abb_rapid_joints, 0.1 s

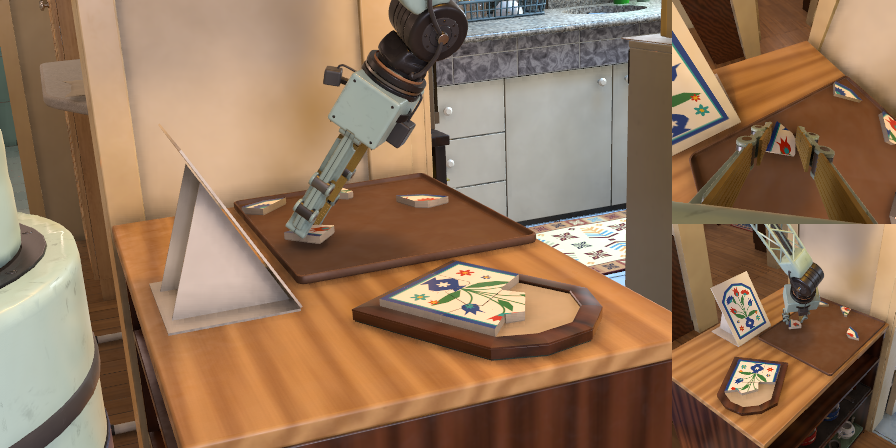R joints -48 65 83 51 47 45, 474 790 50, -45 36 -82, 62 79 1, 47. Torso joints 180. Camera 151 -516 439, 26 92 -29, 95 -29 -7
MoveAbsJ [-48.3,65.0,83.0,51.5,47.4,45.2], vmax, fine, tool0;
g_MoveTo 47.5;
Set_torso [179.9];

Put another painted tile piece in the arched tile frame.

MoveAbsJ [-47.6,64.8,80.5,45.7,52.0,44.6], vmax, fine, tool0;
g_MoveTo 32.7;
